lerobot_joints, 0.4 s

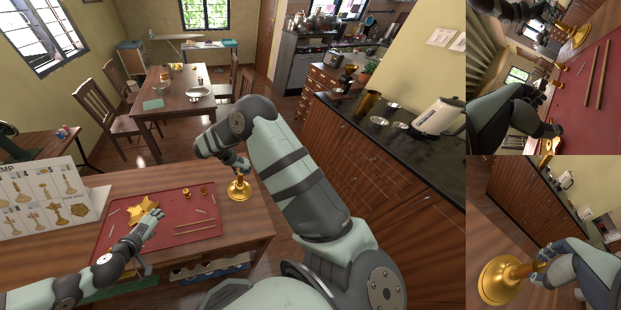R joints 123 -3 18 89 62 -40 86, 483 -263 1000, 0 0 -100, -36 -93 0, 23, tips 13 19 105, 21 55 105, 6 56 106, -9 36 47. L joints 100 51 35 131 -22 39 -111, 448 112 951, 40 -10 -91, -64 69 -36, 52, tips 13 -7 105, 18 -72 105, 3 -72 105, -10 -72 102. Torso joints 813. Base. Head -27 46. Camera 128 -36 1547, 62 -32 -72, -46 -89 0
{"right_j1.pos": 122.9, "right_j2.pos": -2.7, "right_j3.pos": 18.3, "right_j4.pos": 89.1, "right_j5.pos": 62.4, "right_j6.pos": -40.1, "right_j7.pos": 85.9, "right_grip.pos": 29, "right_thumb_x.pos": 13.0, "right_thumb_y.pos": 19.4, "right_thumb_z.pos": 104.6, "right_index_x.pos": 21.0, "right_index_y.pos": 55.1, "right_index_z.pos": 105.5, "right_middle_x.pos": 6.2, "right_middle_y.pos": 55.7, "right_middle_z.pos": 105.6, "right_ring_x.pos": -9.0, "right_ring_y.pos": 35.8, "right_ring_z.pos": 46.7, "left_j1.pos": 99.9, "left_j2.pos": 51.1, "left_j3.pos": 34.8, "left_j4.pos": 130.5, "left_j5.pos": -21.5, "left_j6.pos": 38.6, "left_j7.pos": -111.3, "left_grip.pos": 65, "left_thumb_x.pos": 12.6, "left_thumb_y.pos": -6.8, "left_thumb_z.pos": 104.7, "left_index_x.pos": 17.8, "left_index_y.pos": -71.7, "left_index_z.pos": 105.1, "left_middle_x.pos": 3.5, "left_middle_y.pos": -71.6, "left_middle_z.pos": 105.3, "left_ring_x.pos": -10.4, "left_ring_y.pos": -72.5, "left_ring_z.pos": 102.2, "t1.pos": 812.6, "forward.pos": 0.0, "left.pos": 0.0, "turn_left.pos": 0.0, "pan.pos": -27.5, "tilt.pos": 45.8}

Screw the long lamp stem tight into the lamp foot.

{"right_j1.pos": 126.7, "right_j2.pos": -2.4, "right_j3.pos": 18.6, "right_j4.pos": 98.3, "right_j5.pos": 57.5, "right_j6.pos": -28.7, "right_j7.pos": 80.0, "right_grip.pos": 34, "right_thumb_x.pos": 14.2, "right_thumb_y.pos": 16.8, "right_thumb_z.pos": 104.6, "right_index_x.pos": 20.7, "right_index_y.pos": 59.6, "right_index_z.pos": 105.5, "right_middle_x.pos": 6.3, "right_middle_y.pos": 59.6, "right_middle_z.pos": 105.7, "right_ring_x.pos": -8.6, "right_ring_y.pos": 35.3, "right_ring_z.pos": 47.0, "left_j1.pos": 99.9, "left_j2.pos": 51.1, "left_j3.pos": 34.8, "left_j4.pos": 130.5, "left_j5.pos": -21.6, "left_j6.pos": 38.6, "left_j7.pos": -111.3, "left_grip.pos": 65, "left_thumb_x.pos": 12.7, "left_thumb_y.pos": -6.6, "left_thumb_z.pos": 104.7, "left_index_x.pos": 17.7, "left_index_y.pos": -71.9, "left_index_z.pos": 105.1, "left_middle_x.pos": 3.4, "left_middle_y.pos": -72.0, "left_middle_z.pos": 105.3, "left_ring_x.pos": -10.5, "left_ring_y.pos": -72.9, "left_ring_z.pos": 102.1, "t1.pos": 812.7, "forward.pos": 0.0, "left.pos": 0.1, "turn_left.pos": 0.0, "pan.pos": -27.5, "tilt.pos": 45.8}
